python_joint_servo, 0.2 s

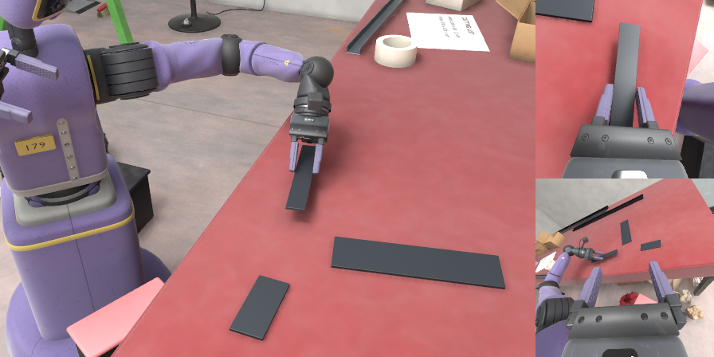R joints 99 30 -23 135 79 -83 -125, 359 4 912, 49 82 -29, 77 -56 -31, 68. L joints 132 118 -103 97 -62 72 -59, 327 417 666, 58 -40 -71, -57 -82 0, 32. Torso joints 34. Camera 1072 20 1240, -75 32 -58, 40 92 0
right.servo_j([1.733, 0.523, -0.407, 2.351, 1.381, -1.453, -2.177])
right.gripper.move(0.068)
left.servo_j([2.310, 2.060, -1.799, 1.694, -1.082, 1.256, -1.028])
left.gripper.move(0.032)
torso.move(0.034)

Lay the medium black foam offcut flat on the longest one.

left.servo_j([2.281, 2.026, -1.789, 1.726, -1.146, 1.135, -0.864])
left.gripper.move(0.028)
